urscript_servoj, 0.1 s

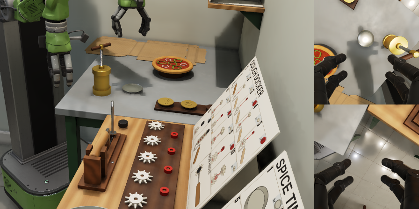R joints 7 2 51 61 117 152 133, 536 -249 151, 0 0 -100, 92 -38 0, 55, tips 19 -36 147, 18 36 147, -18 36 147, -18 -35 146. L joints -15 -17 92 40 116 153 -163, 484 88 225, 0 -1 -100, -41 -91 1, 76, tips 19 46 146, 18 -46 146, -18 -46 146, -18 46 146. Torso joints 782. Base. Camera 1425 -793 605, -59 66 -46, 72 69 6
servoj([0.1148, 0.0422, 0.8941, 1.0606, 2.0360, 2.6527, 2.3149]) # right
rq_move(143) # right
set_thumb([0.019, -0.036, 0.147]) # right
set_index([0.018, 0.036, 0.147]) # right
set_middle([-0.018, 0.036, 0.147]) # right
set_ring([-0.018, -0.035, 0.146]) # right
servoj([-0.2598, -0.2934, 1.6125, 0.6897, 2.0275, 2.6720, -2.8500]) # left
rq_move(102) # left
set_thumb([0.019, 0.046, 0.146]) # left
set_index([0.018, -0.046, 0.146]) # left
set_middle([-0.018, -0.046, 0.146]) # left
set_ring([-0.018, 0.046, 0.146]) # left
set_torso([0.782])
set_base([0.000, 0.000, 0.0000])

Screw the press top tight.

servoj([0.1152, 0.0419, 0.8928, 1.0618, 2.0367, 2.6514, 2.3153]) # right
set_index([0.018, 0.035, 0.146]) # right
set_middle([-0.018, 0.035, 0.146]) # right
servoj([-0.2190, -0.2866, 1.5991, 0.6994, 1.9977, 2.6914, -2.7647]) # left
rq_move(101) # left
set_index([0.018, -0.045, 0.146]) # left
set_middle([-0.018, -0.045, 0.146]) # left
